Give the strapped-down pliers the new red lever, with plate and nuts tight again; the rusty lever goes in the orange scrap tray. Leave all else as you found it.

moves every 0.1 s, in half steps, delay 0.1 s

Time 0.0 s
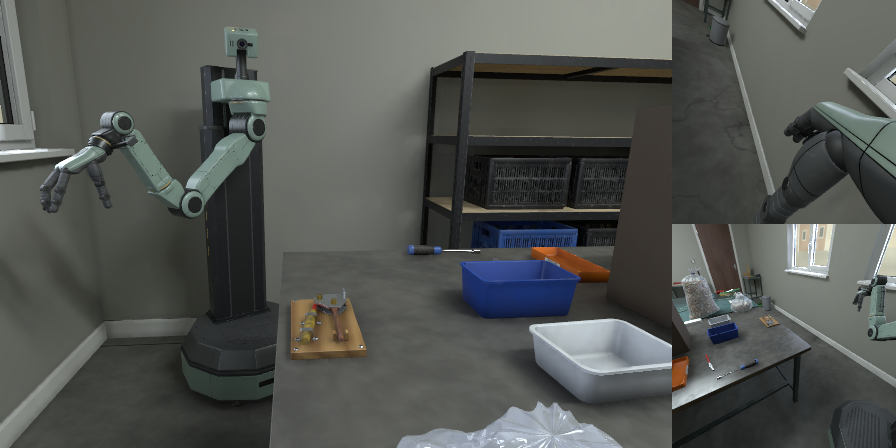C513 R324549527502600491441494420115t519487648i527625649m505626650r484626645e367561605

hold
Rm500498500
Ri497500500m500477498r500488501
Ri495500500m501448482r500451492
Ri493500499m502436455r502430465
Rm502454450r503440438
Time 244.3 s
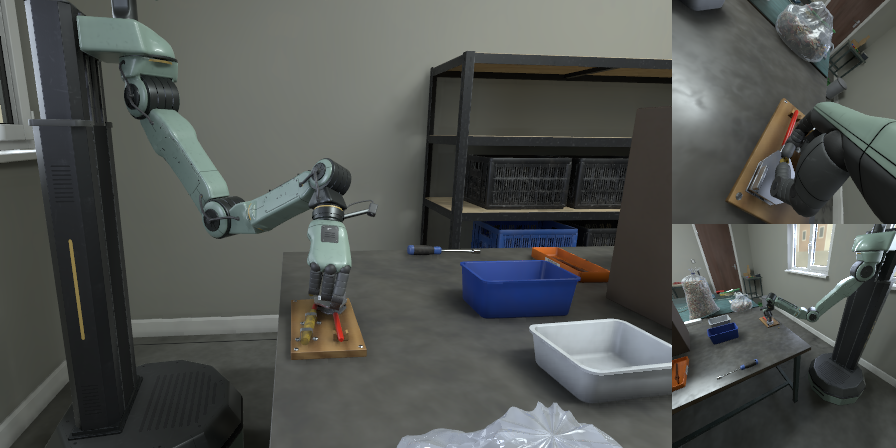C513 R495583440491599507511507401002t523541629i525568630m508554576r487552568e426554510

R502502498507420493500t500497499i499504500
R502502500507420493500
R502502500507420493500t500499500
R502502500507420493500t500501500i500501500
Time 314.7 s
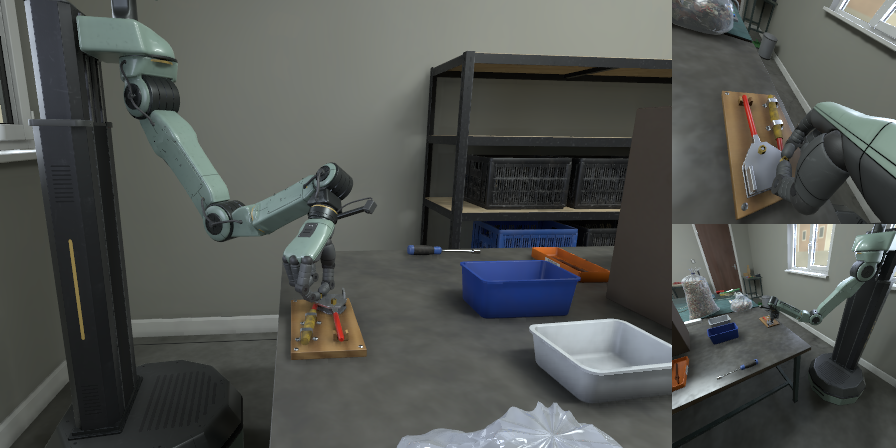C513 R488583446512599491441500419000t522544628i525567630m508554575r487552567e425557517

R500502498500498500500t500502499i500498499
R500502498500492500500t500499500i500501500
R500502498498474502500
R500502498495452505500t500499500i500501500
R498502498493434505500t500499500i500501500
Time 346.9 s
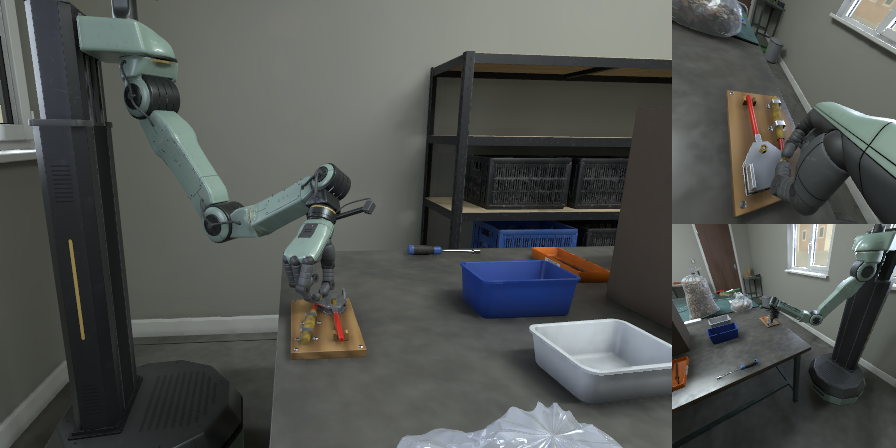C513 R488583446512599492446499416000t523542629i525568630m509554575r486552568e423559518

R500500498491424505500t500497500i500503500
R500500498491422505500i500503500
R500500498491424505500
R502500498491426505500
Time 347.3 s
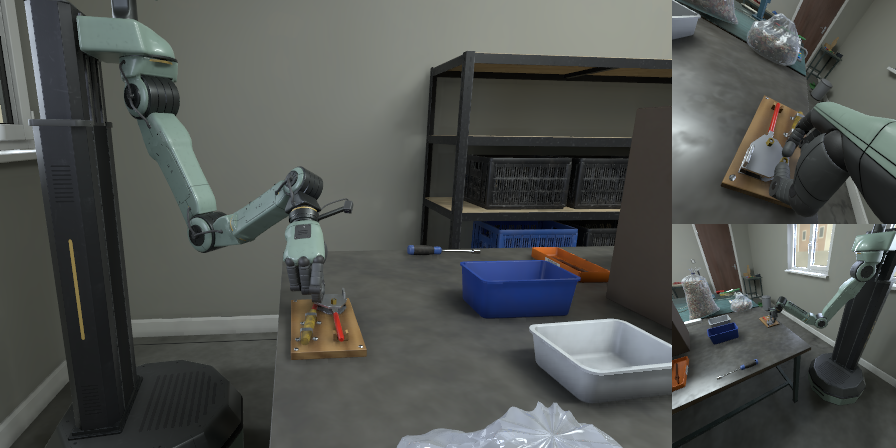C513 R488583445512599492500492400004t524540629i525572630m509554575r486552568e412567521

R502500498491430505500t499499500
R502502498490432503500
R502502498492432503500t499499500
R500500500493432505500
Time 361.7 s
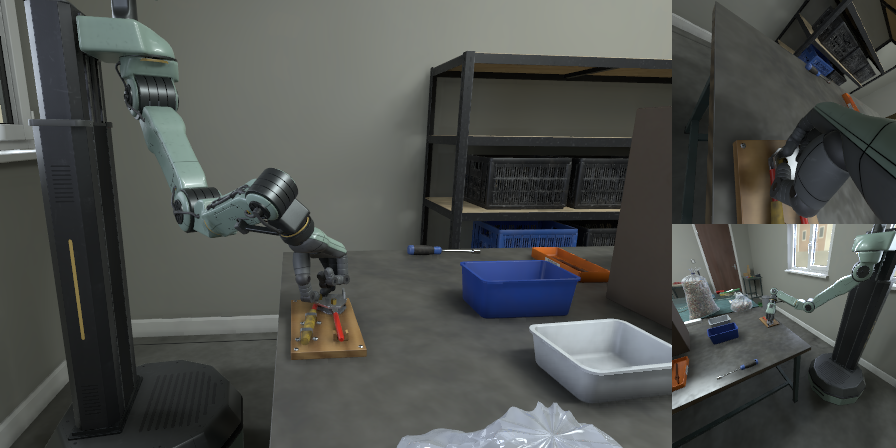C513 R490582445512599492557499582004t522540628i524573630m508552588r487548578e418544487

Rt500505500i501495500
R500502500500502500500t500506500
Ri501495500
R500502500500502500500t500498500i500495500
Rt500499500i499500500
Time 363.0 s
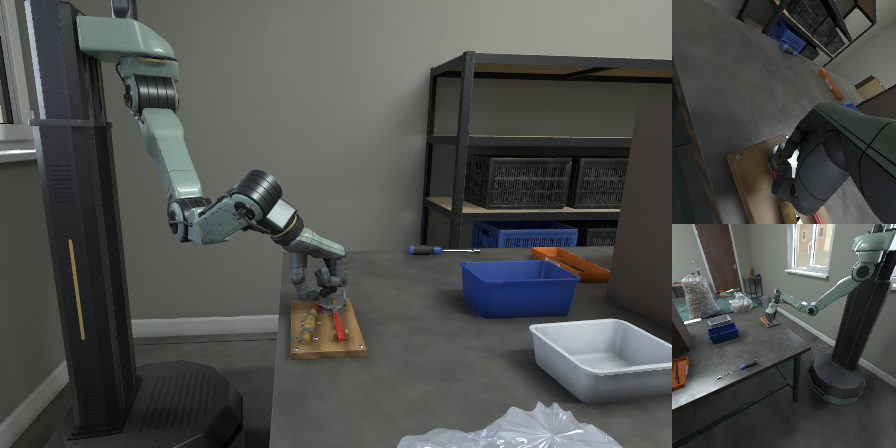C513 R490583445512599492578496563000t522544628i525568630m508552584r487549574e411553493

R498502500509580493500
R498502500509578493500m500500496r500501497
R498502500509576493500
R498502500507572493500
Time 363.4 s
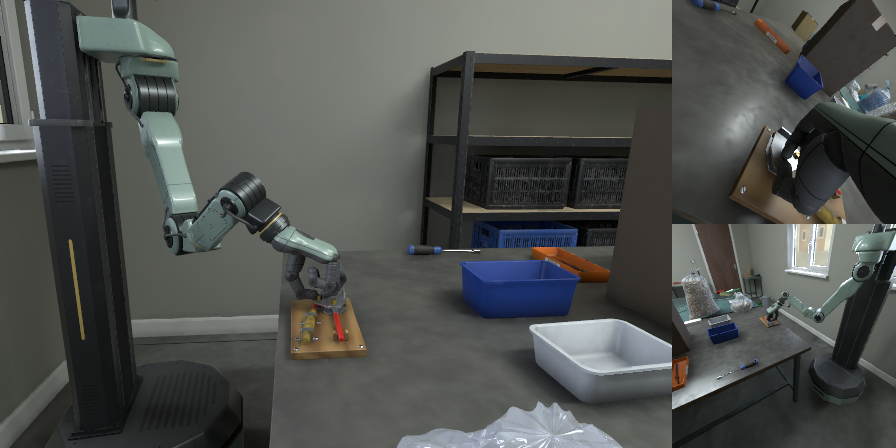C513 R489583445512599492599489505000t522544628i525568630m508552579r487550571e403564506

R498502500507570493500m500502498r500501498
R498502500507570495500
R498502502507570495500
R498504502507568495500
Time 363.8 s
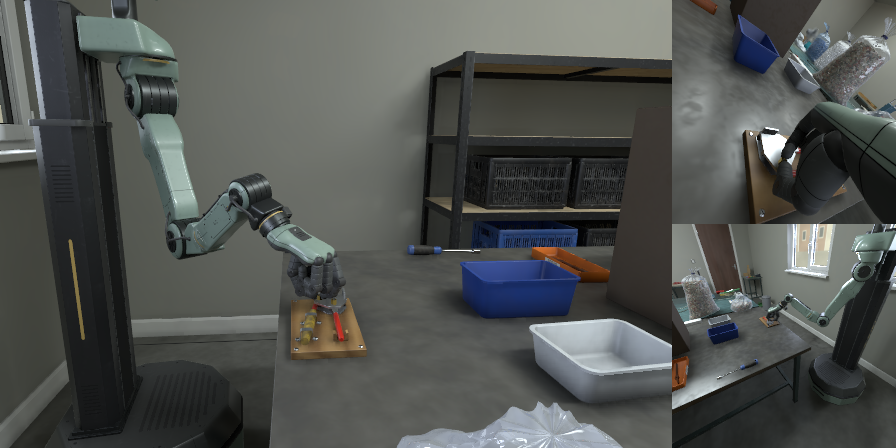C513 R489582445512599493583486446000t521543629i525567630m508554576r487551568e401569516

R500504504507568495500
R500504504508568497500
R500504504508568497500
R500504504506562497500
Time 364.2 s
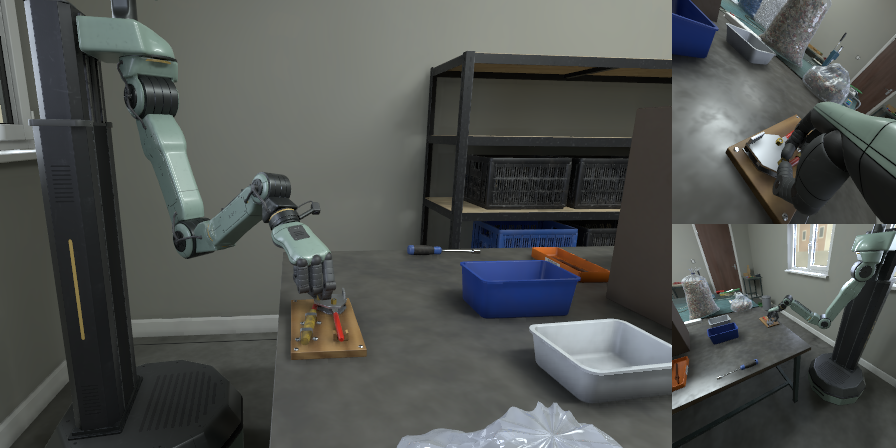C513 R488582445513599492544487411000t521543629i525567630m508554575r487551567e404570521

R500504504506556497500
R502504502504538500500
R502504502502516502500
hold
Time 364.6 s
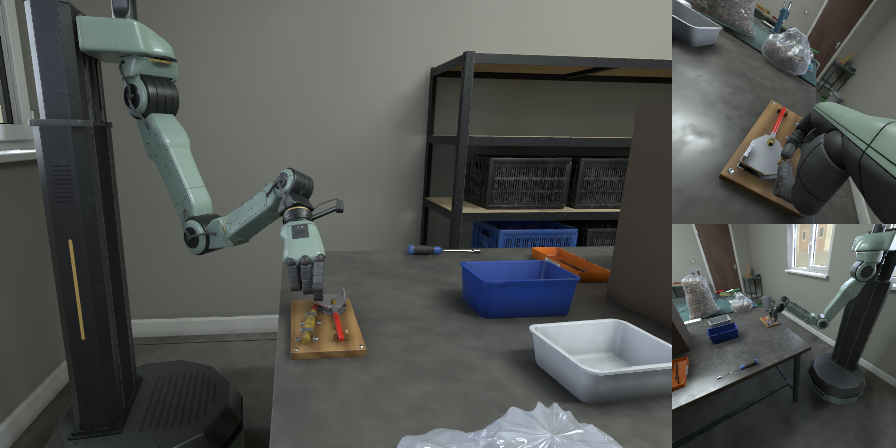C513 R488582445513599491505490401000t520543629i525567630m508554575r487551567e410568522

hold
R500500500500500500500
hold
Rt504507496i501495498r500501500
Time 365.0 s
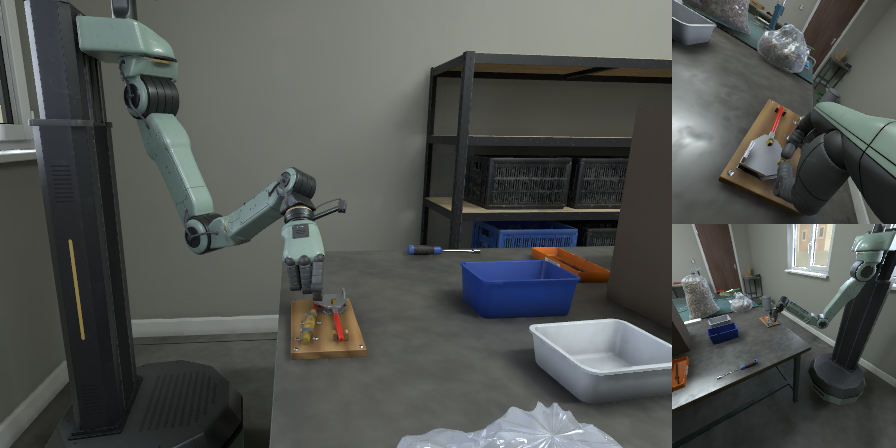C513 R488582445513599491503491400000t520543629i525567630m508554575r487551567e410568522

hold
Rt503506497i501496498
Rt501502499i500498499
Rt499500500i500500499r500499500
Rt500499500i500501500
Rt500499500
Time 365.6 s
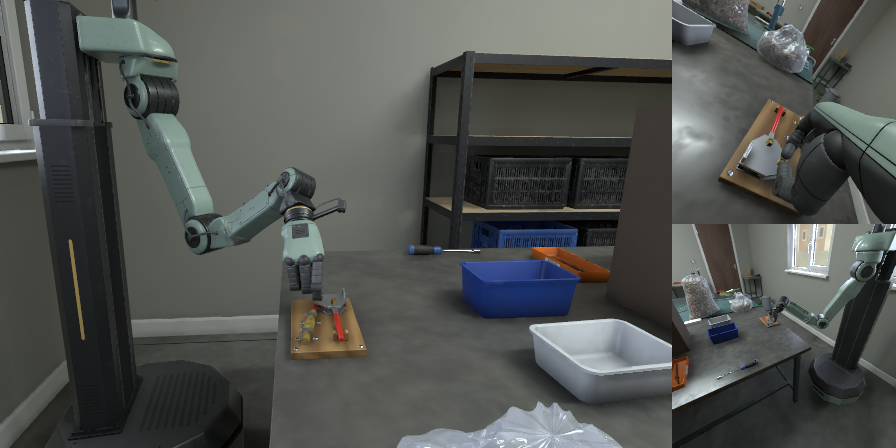C513 R488582445513599491503491400000t521542629i525567629m508554575r487551567e410568522

Rt500498500i500502500
Rt500496500i499503500
Rt500496500i499504500
Rt500498500m500499504r500499503
R500500500t501500500i500503501m500498508r500499506
Rm500498509r500498509
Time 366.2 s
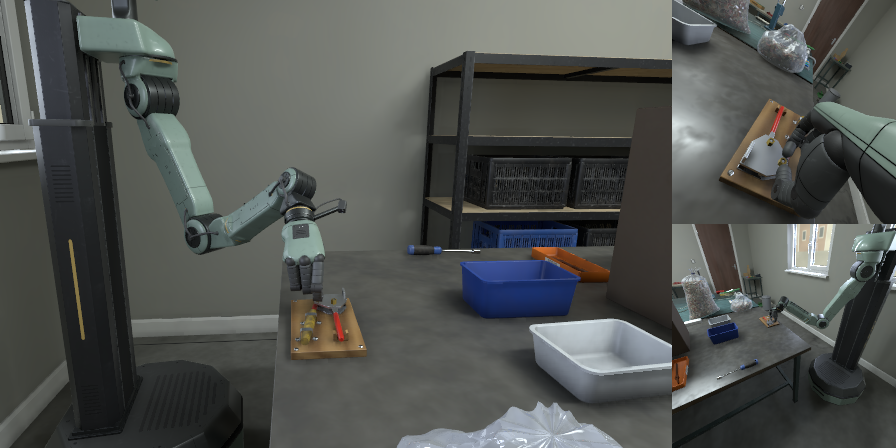C513 R488582445513599491503491400006t521538629i524572630m508554576r487550568e410567522

R502498500i500501501m500499508r500499507
R502494502500498502500t501500500m500500506r500499506
R500482502
R500470500m500501502
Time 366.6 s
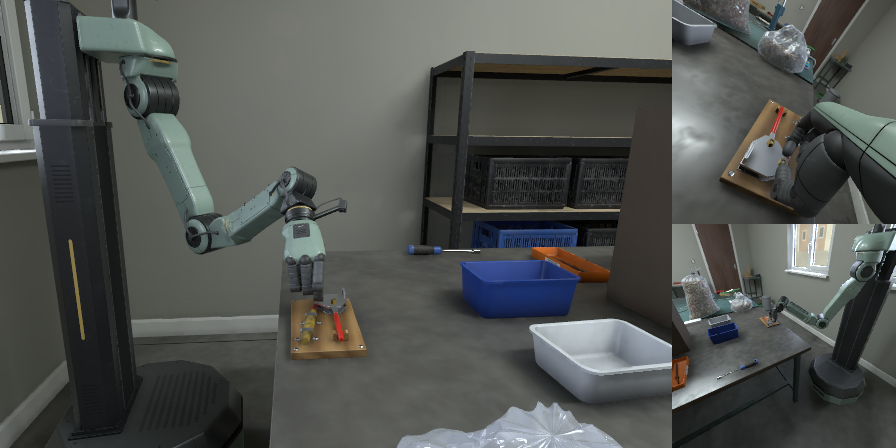C513 R488582445513599491503491400005t521539629i524573631m508552586r487549577e411567522

R500462500
R500462500m500500501
R500470500
R500478500
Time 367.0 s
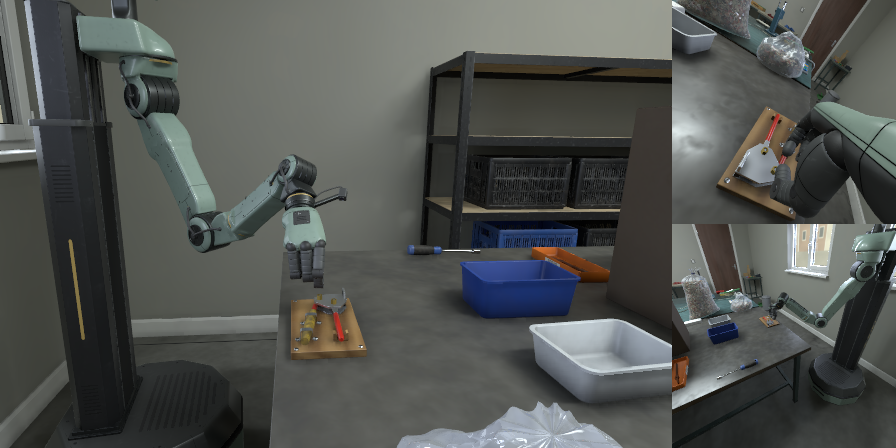C513 R488574445512599491504491401005t522539629i524573631m508553589r487548579e413565520

hold
R500496500
hold
hold
R502494500497498504500t500497500i499503500
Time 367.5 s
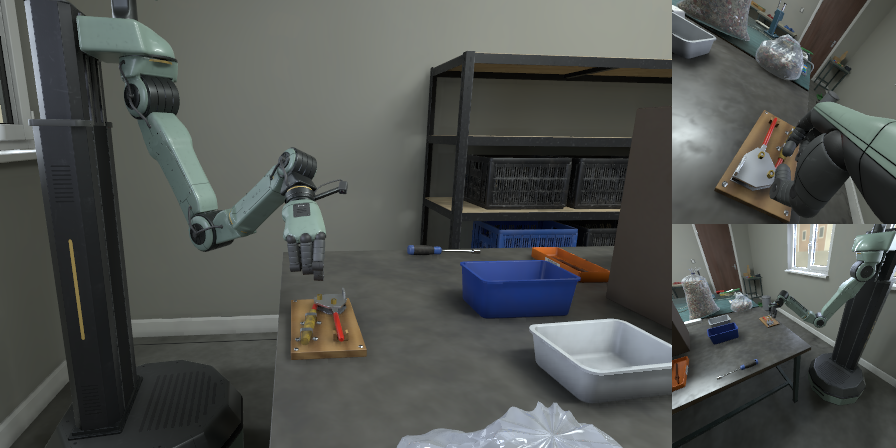C513 R488571445512599491504491400005t522539629i524573631m508552589r487548579e415565519

R502488502493496509500t500494501i499507500
R504480503486494516500t500491501i498510500
R506472503477490523500t500490501i499511500
R509466505471486530500t500489502i499511501
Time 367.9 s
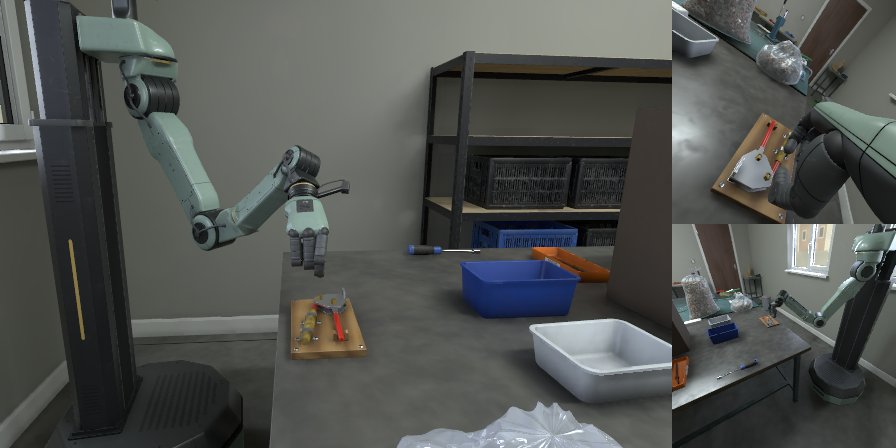C513 R488569445506599486507485401014t522533629i523580631m508552589r487548579e416564520

R511462505468484534500t497489506i498510506
R511462505466484536500t497491507i498506507
R509462505466484536500t497495506i498505507
R507462505466484536500
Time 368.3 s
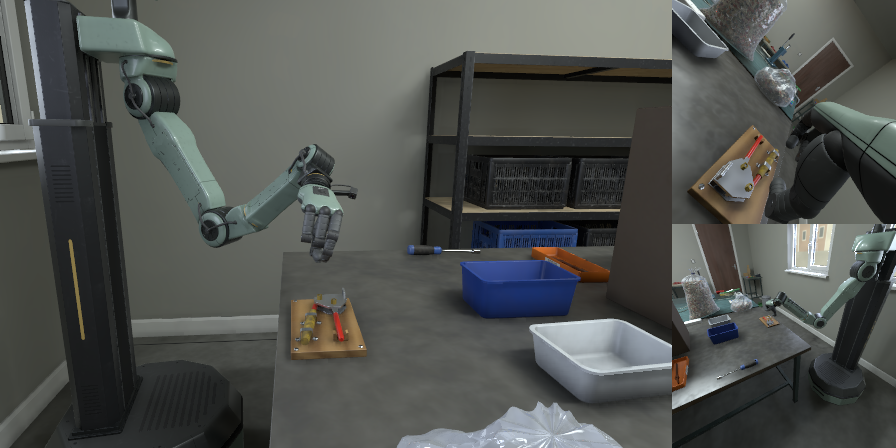C513 R490560445485591462525466409034t520520635i521593636m508552589r487548579e420563524

R506464503466484534500t499499502
R506468503470486532500t500499501
R504472503473488527500t501499500
R502482502480492519500t501499500
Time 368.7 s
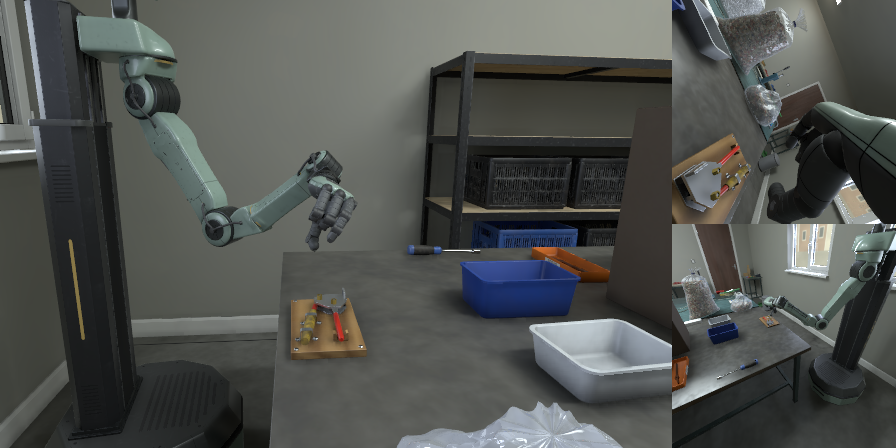C513 R490551445469572439545455423038t518517639i520596640m508552589r487548579e421564529

R502490500489494511500
hold
R500498500
hold
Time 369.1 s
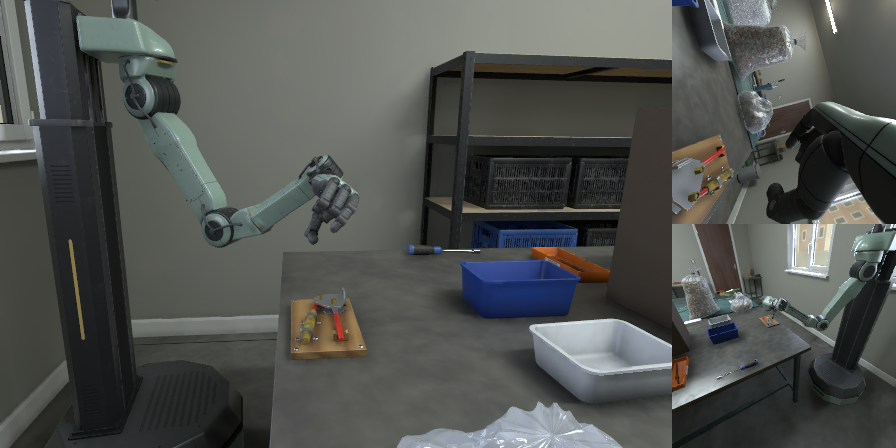C513 R491548445465563430554452430039t519516639i520596640m508552589r487548579e420565530

hold
hold
hold
hold
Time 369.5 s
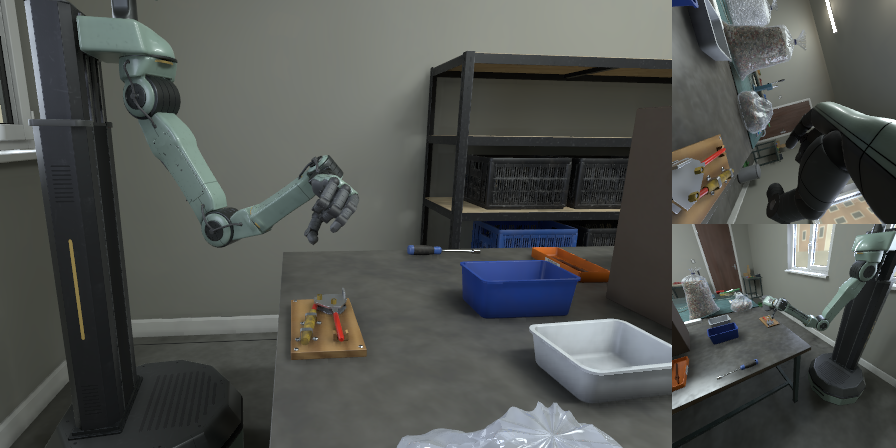C513 R491548445465563430553452430039t519516639i520596640m508552589r487548579e420565530

hold
hold
hold
hold
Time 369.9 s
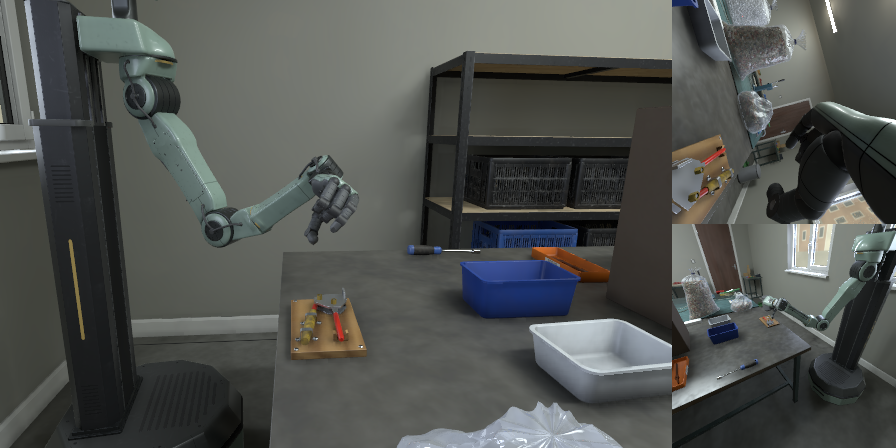C513 R491548445465563430553452430039t519516639i520596640m508552589r487548579e420565530

done
